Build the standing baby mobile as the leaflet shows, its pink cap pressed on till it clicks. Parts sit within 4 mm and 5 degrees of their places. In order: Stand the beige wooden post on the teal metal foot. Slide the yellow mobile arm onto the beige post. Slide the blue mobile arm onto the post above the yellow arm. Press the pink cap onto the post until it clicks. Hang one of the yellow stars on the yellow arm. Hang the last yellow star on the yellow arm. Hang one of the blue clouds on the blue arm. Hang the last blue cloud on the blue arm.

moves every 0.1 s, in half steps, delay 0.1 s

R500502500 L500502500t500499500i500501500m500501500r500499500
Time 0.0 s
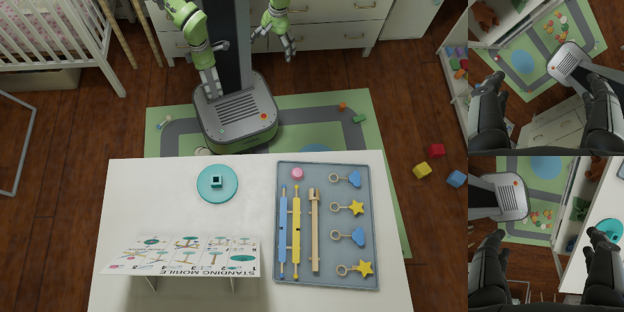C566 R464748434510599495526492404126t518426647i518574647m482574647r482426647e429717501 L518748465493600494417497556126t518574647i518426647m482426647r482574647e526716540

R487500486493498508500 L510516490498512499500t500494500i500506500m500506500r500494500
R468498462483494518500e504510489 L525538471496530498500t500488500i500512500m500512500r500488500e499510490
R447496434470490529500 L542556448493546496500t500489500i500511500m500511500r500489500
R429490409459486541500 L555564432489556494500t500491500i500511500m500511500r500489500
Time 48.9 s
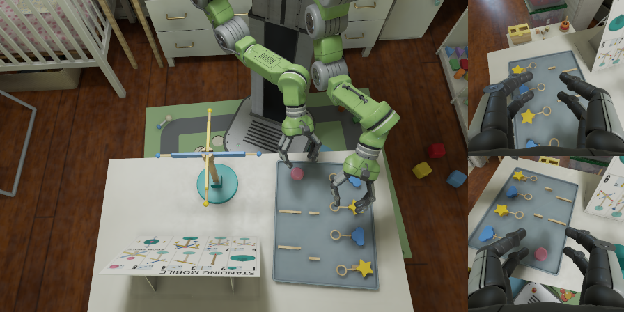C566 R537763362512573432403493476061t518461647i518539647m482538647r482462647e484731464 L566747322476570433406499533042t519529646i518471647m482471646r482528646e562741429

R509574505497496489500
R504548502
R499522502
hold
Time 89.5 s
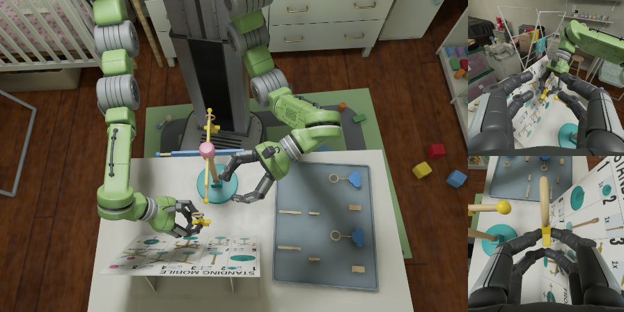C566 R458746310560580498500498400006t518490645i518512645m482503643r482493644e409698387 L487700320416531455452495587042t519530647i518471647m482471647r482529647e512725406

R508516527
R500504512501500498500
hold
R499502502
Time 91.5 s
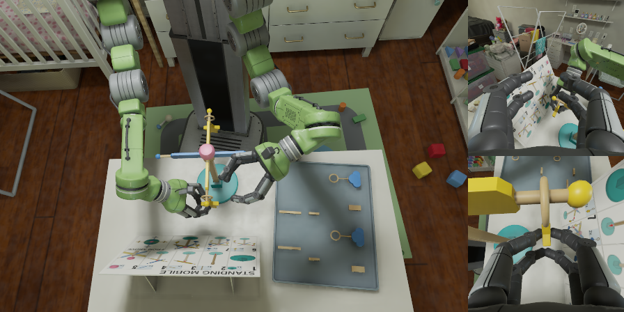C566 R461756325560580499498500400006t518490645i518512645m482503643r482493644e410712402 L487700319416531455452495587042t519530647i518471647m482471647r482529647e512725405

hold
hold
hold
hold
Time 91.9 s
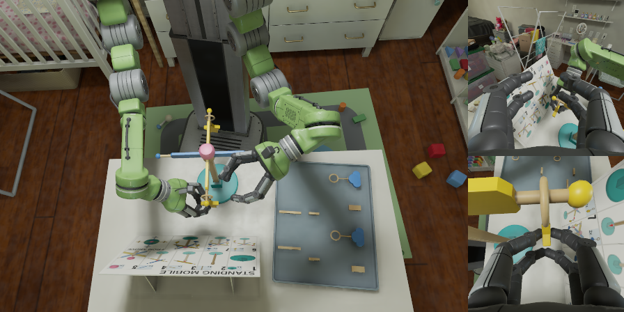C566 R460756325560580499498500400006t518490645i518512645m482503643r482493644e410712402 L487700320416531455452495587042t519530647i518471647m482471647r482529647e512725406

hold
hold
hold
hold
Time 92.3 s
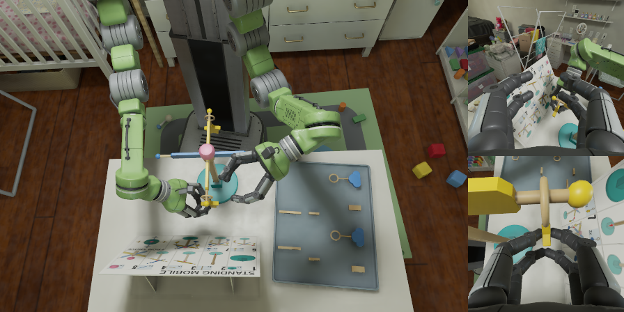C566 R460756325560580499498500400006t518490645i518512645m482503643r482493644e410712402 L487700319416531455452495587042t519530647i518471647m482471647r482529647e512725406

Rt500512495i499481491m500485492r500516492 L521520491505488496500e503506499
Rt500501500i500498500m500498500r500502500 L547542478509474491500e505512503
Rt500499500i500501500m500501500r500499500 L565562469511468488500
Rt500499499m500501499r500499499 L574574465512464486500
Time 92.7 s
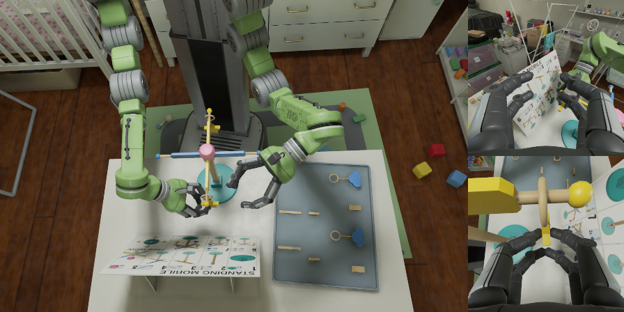C566 R460756325559580499498500400008t518489646i518513646m482504645r482492645e410713402 L494706316423536447441493581042t519529647i518471647m482471647r482529647e513727406

Rt500499499i500501499m500501499r500499499 L572584464512466486500
Rt500498500i500502500m500502500r500498500 L569590465511470488500
Rt500491500i500509500m500512501r500491501 L567594466508474489500
R495498502t500485501i500514501m500519502r500484502 L563596468508476490500
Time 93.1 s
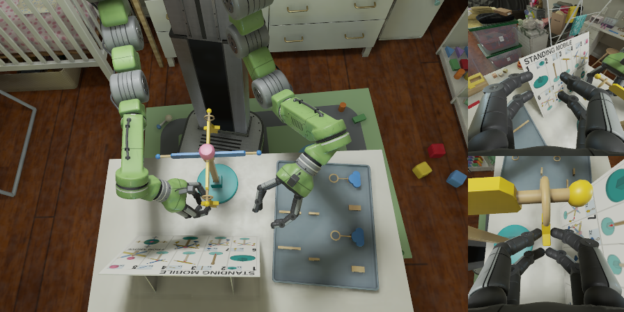C566 R461756325559580499498500400013t518486646i518515646m482507644r482490644e410713402 L510725307440548435424493565042t519529647i518471647m482471647r482529647e514730408

R485482503t500485501i500514501m500521502r500482502 L562598470508474490500
R471464502 L559602471508474490500
R453444502500504500500m500508501r500493501 L557602472508474489500
R440434497502510501500 L554602473508472489500
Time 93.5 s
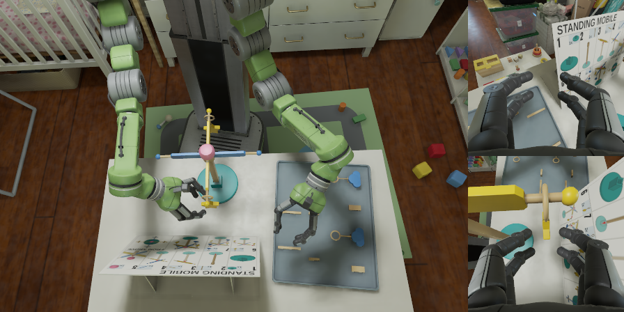C566 R456750325559580498498499400044t518470647i518530647m482528646r482472646e409711402 L524747300455555430414494550042t519529647i518471647m482471647r482529647e514733409

R429442472499526502500m500502500r500498500 L548602474508472489500
R421458449499542502500 L542598477508474489500
R414468441497550501500 L535578483508478490500
R413468443496554500500 L525556488504484493500
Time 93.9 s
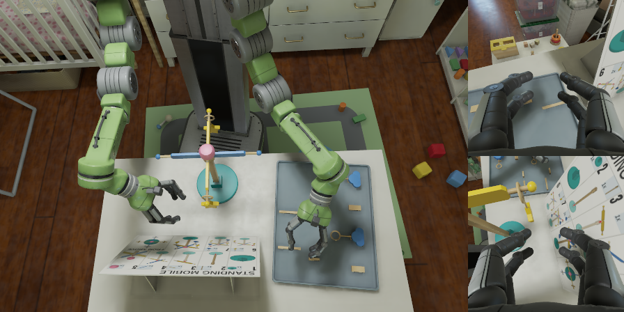C566 R441739317557581484475499403045t518469647i518530647m482530646r482469646e403707402 L534768294473563427406498533042t519529647i518471647m482471647r482529647e514735407

R408468452495556497500 L512528495
R403464460494558494500
R401462468494558494500
R400462475492556493500 L496500503
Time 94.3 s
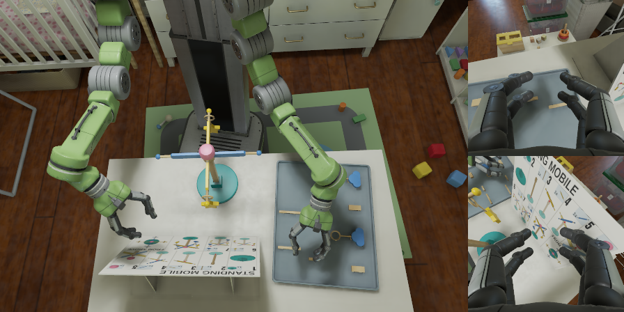C566 R420731305547578460438498422045t518469647i518531647m482531646r482469646e397707404 L537773292478564426404500529042t519529647i518471647m482471647r482529647e514736407

R404462484491554491500
R411464492491550491500
R430472498491540491500
R451480503494528494500
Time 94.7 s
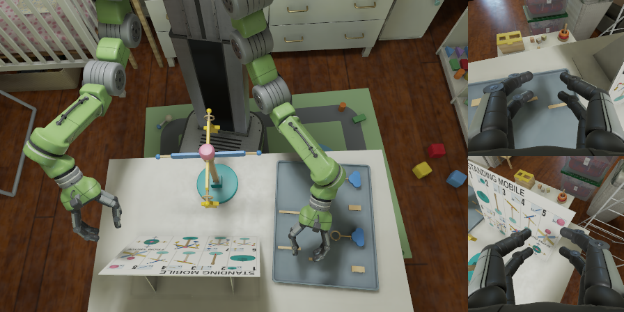C566 R400723301533573440413499451045t518469647i518531647m482531646r482469646e392709408 L537773292478564426404500529042t519529647i518471647m482471647r482529647e514736407

R473490503496514498500
hold
R498502504500502500500
R501502503
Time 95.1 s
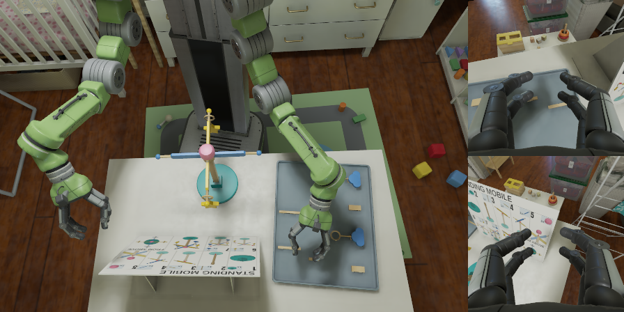C566 R395721301529571435409500460045t518469647i518531647m482531646r482469646e391709411 L537773292478564426404500529042t519529647i518471647m482471647r482529647e514736407

hold
hold
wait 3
R499504502
hold
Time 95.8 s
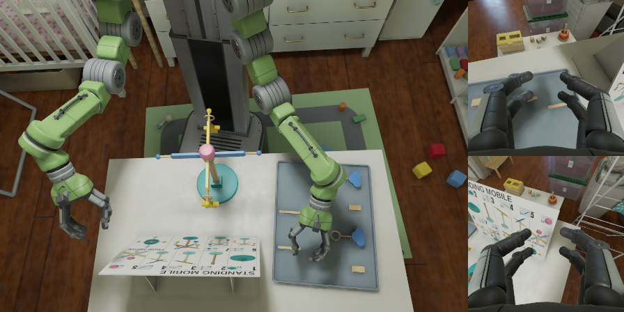C566 R395721301528571435408500460045t518469647i518531647m482531646r482469646e391710411 L537773292478564426404500529042t519529647i518471647m482471647r482529647e514736407

hold
hold
B498502500
R500500504 B492510500
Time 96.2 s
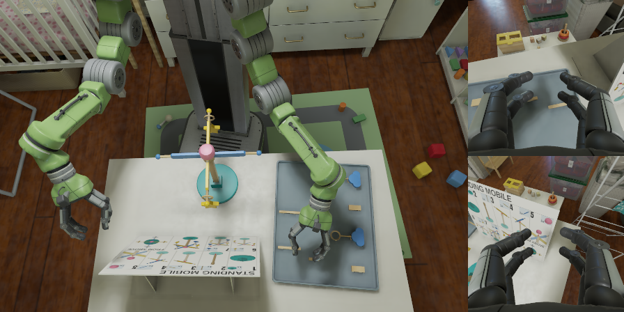C566 R395721301528571435408500460045t518469647i518531647m482531646r482469646e391710411 L537773292478564426404500529042t519529647i518471647m482471647r482529647e514736407

B484521500
B476532499
R514494508 B469540499
B465546500
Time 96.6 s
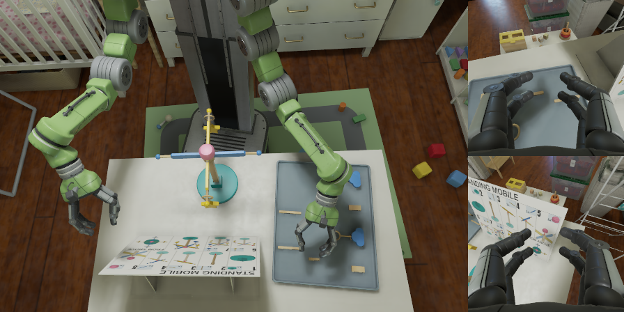C566 R402722305529571435408501460045t518469647i518531647m482531646r482469646e400710416 L544773296478564427404501529042t519529647i518471647m482471647r482529647e523736412

B463549500
B463548499
L496502498 B465545499
B470540500
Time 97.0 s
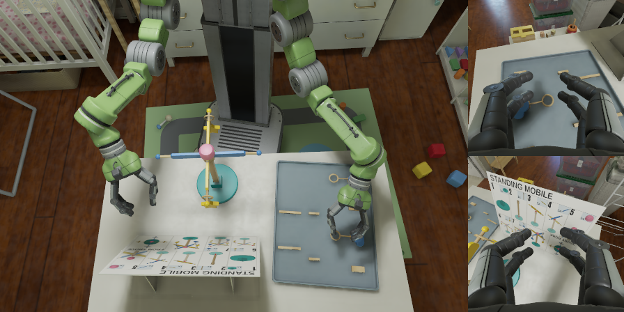C566 R428721318528571435408500460045t518469647i518531647m482531646r482469646e423710427 L569773308478564426404500529042t519529647i518471647m482471647r482529647e546736423

B476533500
B482523500
B491511500
hold
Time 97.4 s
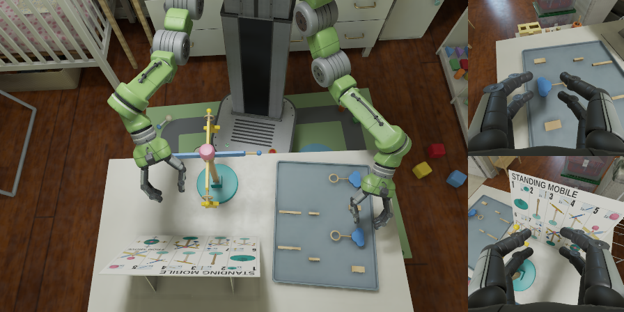C566 R444721326528571435408500460045t518469647i518531647m482531646r482469646e439710435 L586773316477564426404499529042t519529647i518471647m482471647r482529647e563736430

hold
hold
hold
hold
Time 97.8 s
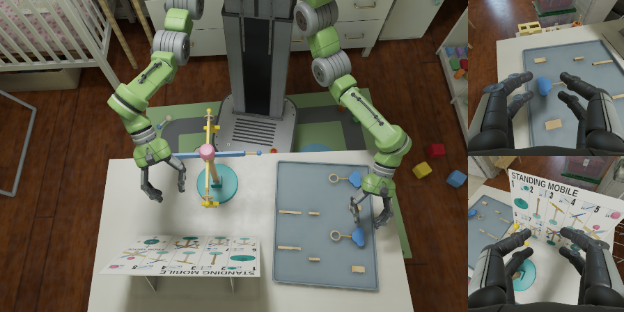C566 R443722325528571435408501461045t518469647i518531647m482531646r482469646e440710435 L585773316478564427404500529042t519529647i518471647m482471647r482529647e563736431

hold
hold
hold
hold
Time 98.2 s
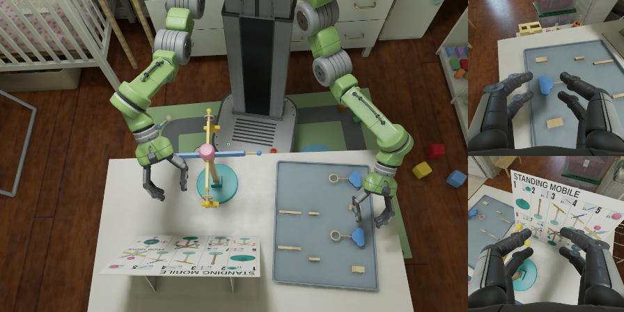C566 R445721326528571435408500460045t518469647i518531647m482531646r482469646e440710435 L586773317478564426404500529042t519529647i518471647m482471647r482529647e563736431

L496504500
L496522495
L495542488
L495552484500498500500
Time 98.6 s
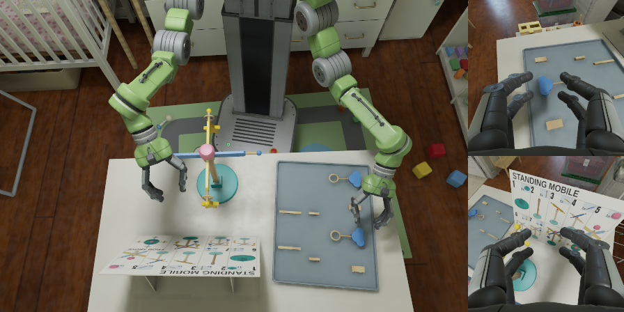C566 R444721325528571435408500460045t518469647i518531647m482531646r482469646e440710435 L585775316478564427404500529042t519529647i518471647m482471647r482529647e563736430

L493552484
L493546484
L493538487
L495532488
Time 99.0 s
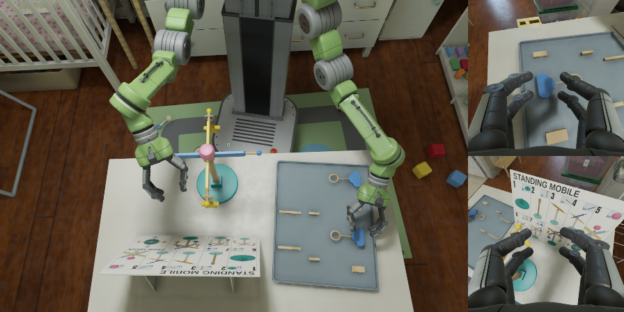C566 R444721326528571435408500460045t518469647i518531647m482531646r482469646e440710435 L584786312478564427404500528042t519529647i518471647m482471647r482529647e564735427

L494530490
L497518494
hold
hold
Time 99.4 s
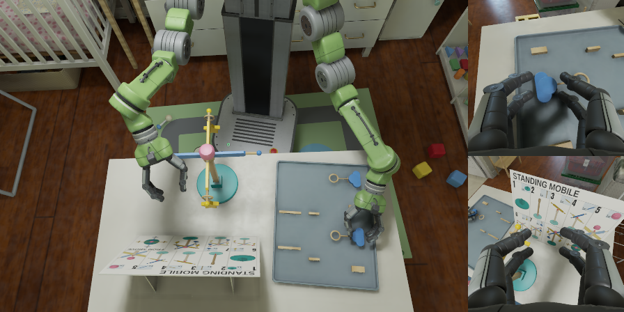C566 R444721326528571435408500460045t518469647i518531647m482531646r482469646e440710435 L583792309478564426404500528042t519529647i518471647m482471647r482529647e565734423

hold
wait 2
L500500504
hold
hold
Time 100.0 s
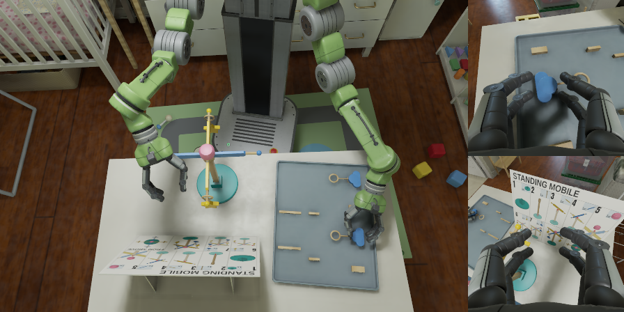C566 R444721326528571435408500460045t518469647i518531647m482531646r482469646e440710435 L584792309478564426404500528042t519529647i518471647m482471647r482529647e565735424

L499500502
hold
Lt500512500i500490500m500508500r500490500
Lt500520500i500486501m500511499r500487498
Li500486500m500513497r500487497
Li500487500m500513497r500488497
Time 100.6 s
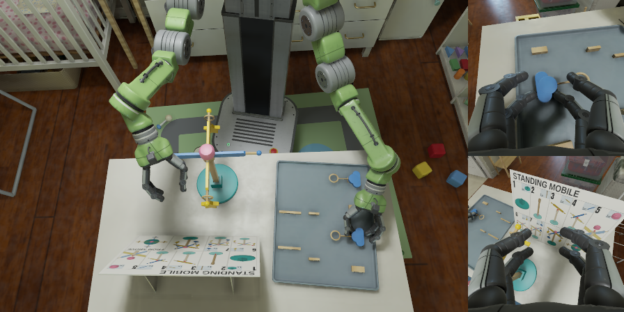C566 R444721326528571435408500460045t518469647i518531647m482531646r482469646e440710435 L584792309478564426404500528068t519544647i518461647m482478646r482520646e565735424

Li500492499m500513496r500488496
Lm500513495r500487496
Lm500513495
hold
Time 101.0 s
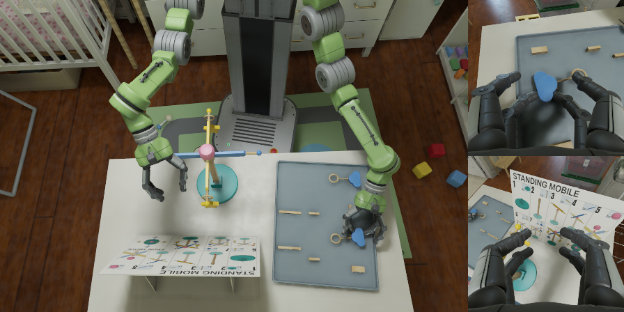C566 R444721326528571435408500460045t518469647i518531647m482531646r482469646e440710435 L584792309478564426404500528082t519549647i518451647m482481646r482519646e565735424

hold
hold
R508492507488486505500 L499474502
R518484510475472512500 L498446504
R524476511464462516500 L490422506495504504500
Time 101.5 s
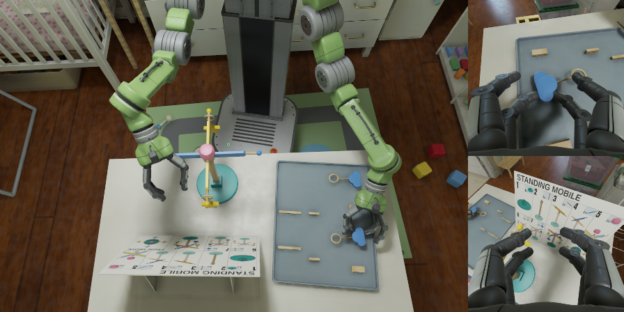C566 R446720326530568433411495454045t518469647i518531647m482531646r482469646e440710436 L584788309478564426404500528082t519549647i518451647m482481645r482519646e565735424

R527472513458454518500 L480414512492510511500
R532470513455450519500 L466406516489516517500
R534472512454450521500 L452406521488518518500
R539472512454450521500 L442408523488520518500
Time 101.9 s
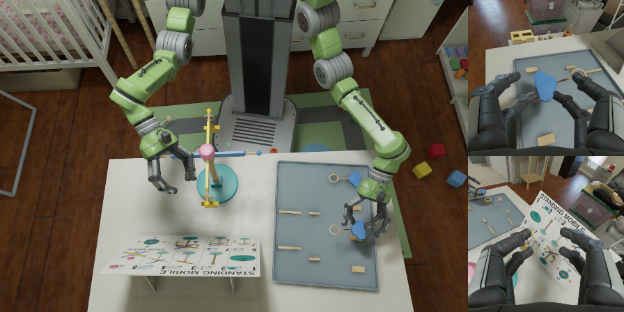C566 R453713328546552428433466434045t518469647i518531647m482531646r482469646e440716440 L578769312467557425407494536082t519549647i518451647m482481645r482519646e564735428

R541472513454450521500 L435410526489520517500
R545472513453450520500 L433410527491520513500
R547474514453450520500 L429414529492520511500
R545474513455450519500 L426416530492520511500
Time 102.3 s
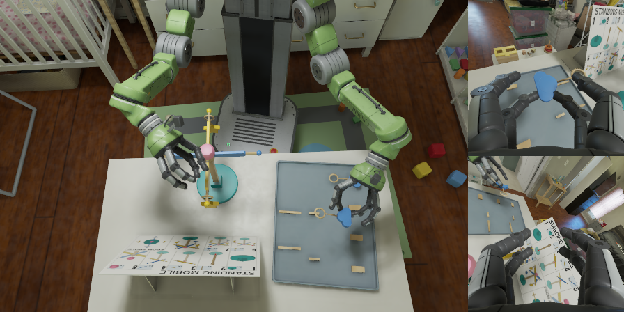C566 R463706330565536433467434432045t518469647i518531647m482531646r482469646e439719440 L564749317452548426413488548082t519549647i518451647m482481645r482519646e561735432

R543478512455450519500 L424420531492520510500
R542484511454450521500 L422422530493522508500
R538488510454450521500 L421424532493522508500
R535490508454450521500 L420426534492522507500
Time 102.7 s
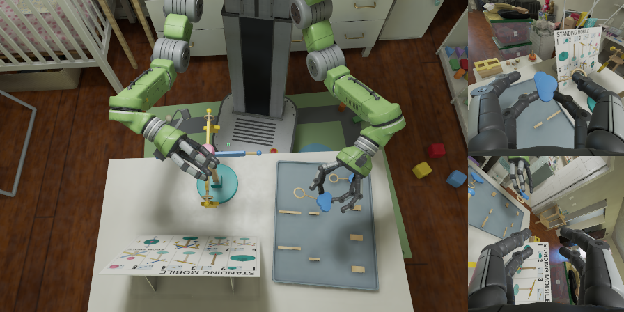C566 R473702333582528450501412453045t518469647i518531647m482531646r482469646e438717434 L548732324439541432422485561082t519549647i518451647m482481645r482519646e558733434

R533494507454450521500 L417428534492522507500
R533496507454450521500 L414432535491526504500
R532500504456452522500 L412438536489528503500
R534504500463458518500 L412446536489530503500
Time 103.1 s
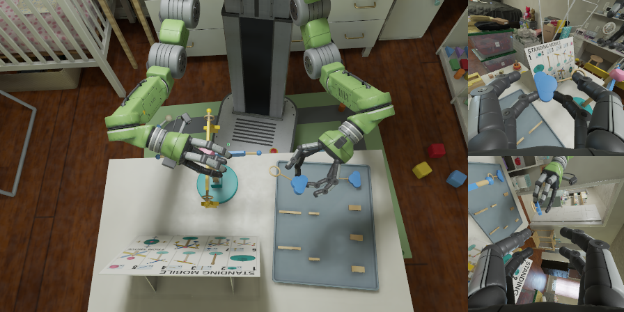C566 R481700334592529473527404490045t518469647i518531647m482531646r482469646e437711424 L530717331428535441433487574082t519549647i518451647m482482645r482519646e555732434

R537506500469466515500 L417454534488532500500
R539512499482480508500e509478480 L434468528489526499500e493496476
R539514499e517498489 L452478521492520498500e497500485
R525510500 L473488512
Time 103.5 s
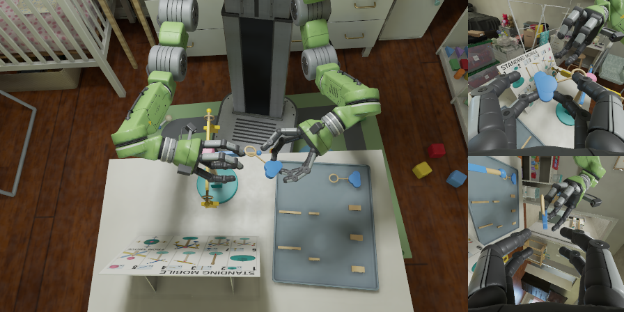C566 R489703334594533487535407514045t518469647i518531647m482531646r482469646e440704416 L514708338417531453449494586082t519549647i518451647m482482645r482519646e553730432

R508502502
L498500504
hold
hold
hold
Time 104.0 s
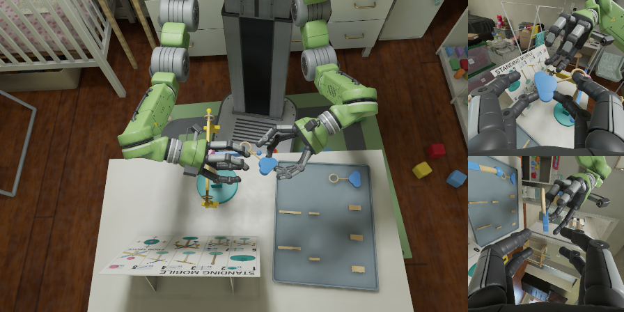C566 R491703333593533487535407514045t518469647i518531647m482531646r482469646e441705415 L512707339416531455452495587082t519549647i518451647m482482645r482519646e552730431

L499502502
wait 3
R519508499498496499500t500505500i500494500m500495500r500505500e507484492 Le498486504
R538516493499492497500
R547518494499494497500t500505500i500494500m500495500r500505500 L501502503
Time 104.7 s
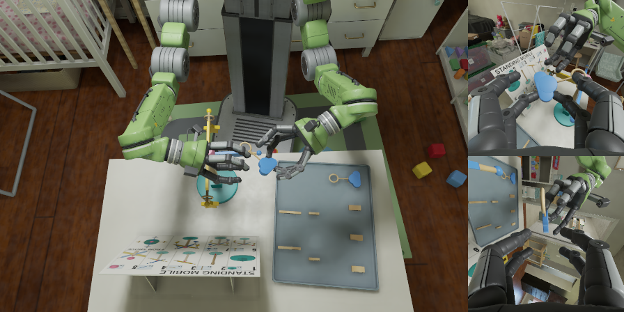C566 R492704333594533488534407515043t518471647i518529647m482530646r482470646e442704415 L512707339416531455452494587082t519549647i518451647m482482645r482519646e552729431

R548520496t500505500i500494500m500496500r500505500
R542514498498498499500t500505500i500494500m500496500r500505500
R532510499t500505500i500494500m500496500r500505500
R517506502t500505500i500494500m500496500r500505500
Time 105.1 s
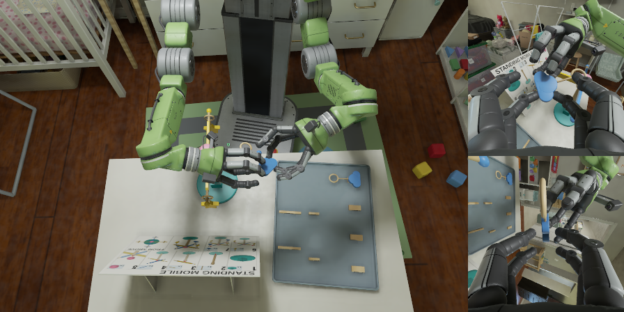C566 R502707331595531491533407516028t518478647i518522647m482524646r482477646e446703413 L512707339416531455452494587082t519549647i518451647m482482645r482519646e552728432

Rt500505500i500494500m500496500r500505500
R498500504t500505500i500494500m500496500r500505500
Rt500505500i500494500m500496500r500505500
Rt500505500m500496500r500505500
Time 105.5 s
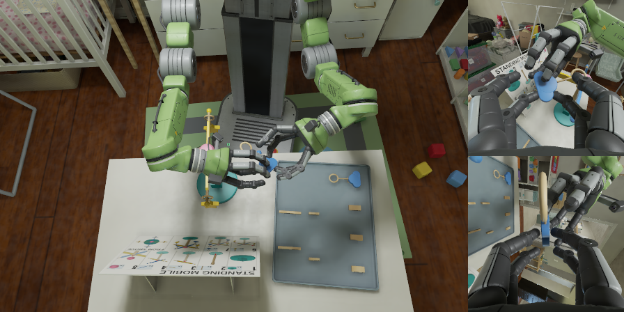C566 R505708331595531491532407516014t518484647i518515647m482519646r482482646e447703413 L512707339416531455452494587082t519549647i518451647m482482645r482519646e552728432

Rt501505500i500497499m500496500r500505500
Rt501500500i500499499m500496500r500505500
Rm500496500
Rm500496500
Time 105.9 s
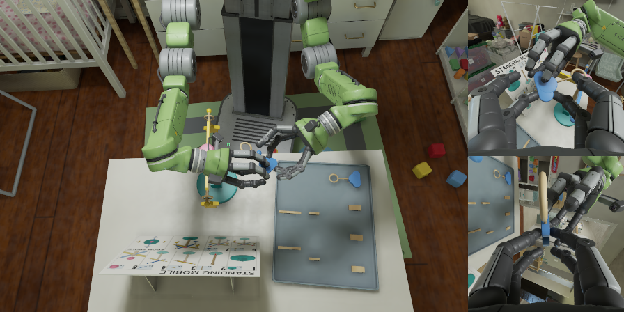C566 R505708331595531491532407516010t519487647i518513647m482514646r482488647e447703413 L512707339416531455452494587082t519549647i518451647m482482645r482519646e552728432

Rt500507498i500492497m500494498r500506498
Rt500517493i500479490m500482491r500519491
Rt500524488i500468482m500473484r500528483
Rt500521489i500470483m500478487r500523486
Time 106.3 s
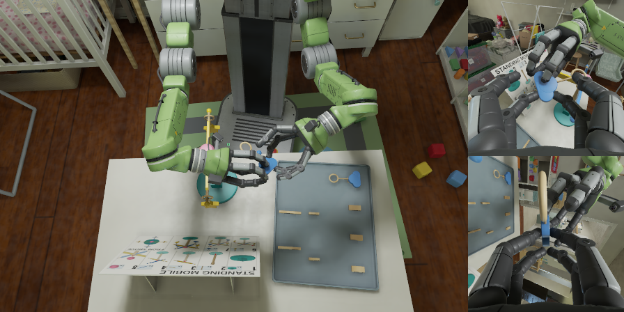C566 R505708331595531491532407516007t519489647i518512647m482507644r482495645e447703413 L512707339416531455452494587082t519549647i518451647m482482645r482519646e552728432

Rt500518491i500473486m500481490r500519489
Rt500516492i500476488m500485492r500516491 Lt500496500i500503500m500497501r500501501
Rt500515493i500477489m500486493r500515492 Lt500490500i500509500
Ri500478489r500514492 Lt500487500i500512500m500498501
Rt500514493i500479490m500487494r500513493 Lt500488500i500512500
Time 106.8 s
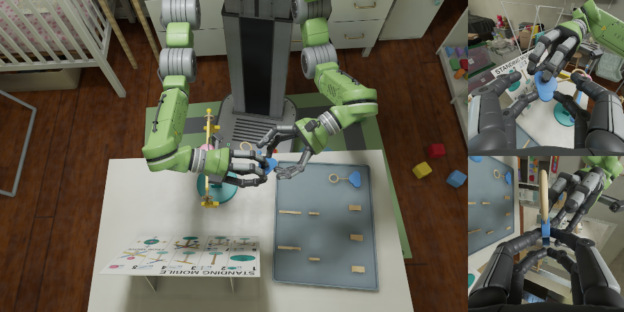C566 R505708331595531491532407516006t519489647i518511646m482507644r482496644e447703413 L512707339416531455452494587074t519545647i518454647m482479646r482520647e552728432

Lt500489499i500512500
Lt500499499i500503500m500505499r500493498
L504500505t500496500i500505500m500492500r500509499
L520492513i500504500r500512499
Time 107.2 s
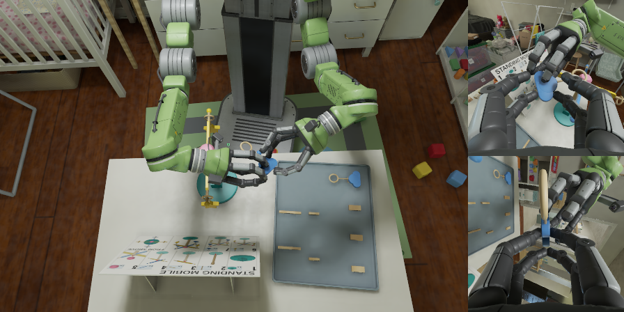C566 R505708331595531491532407516006t519489646i518511646m482507644r482496644e447703413 L512707339416531455452494587048t519532646i518467647m482479646r482520647e552728432

L541486525m500491500r500512500
L568482535500498500500m500496500r500504500
L587492537501492498500m500499500
L602530517504482493500r500499500
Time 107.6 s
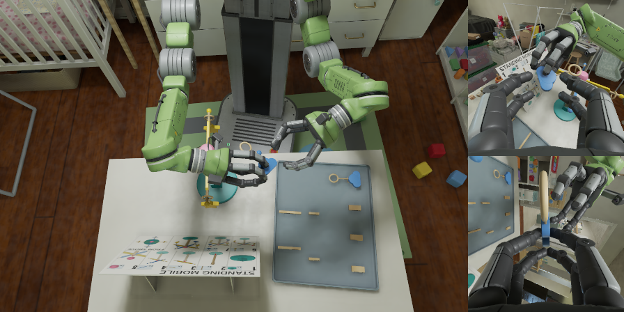C566 R505708331595531491532407516006t519489646i518511646m482507644r482496644e447703413 L521705343416531455451494587042t519529647i518471647m482471647r482531646e555728434

L609572496508472490500r500499500
R499502502 L611594493508466490500
L610602499508466489500
L608602511509466487500
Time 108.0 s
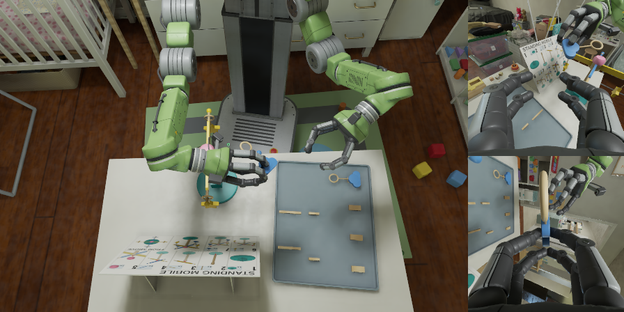C566 R505708331595531491532407516006t519489646i518511646m482507644r482496644e447703413 L544717343428537442435494576042t519529647i518471647m482471647r482530646e558730440

L607604525509466487500
L601604540509466487500
L591598546511470488500
L556562531509480491500
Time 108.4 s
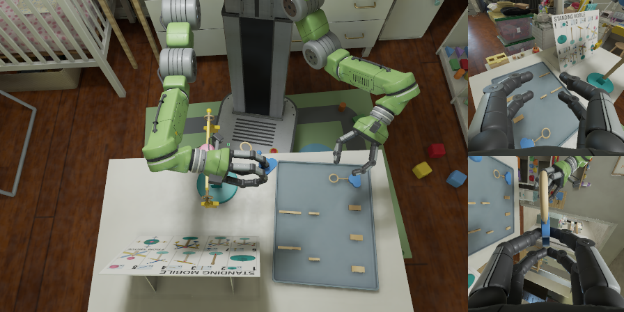C566 R505708331595531491532407516006t519489646i518511646m482507644r482496644e447703413 L568739347447547429419496558042t519529647i518471647m482471647r482530646e556735450

Re500508496 L518524512e497500505
L503508504
R492500502 L525536525506490494500
R486496504 L558576557510478490500
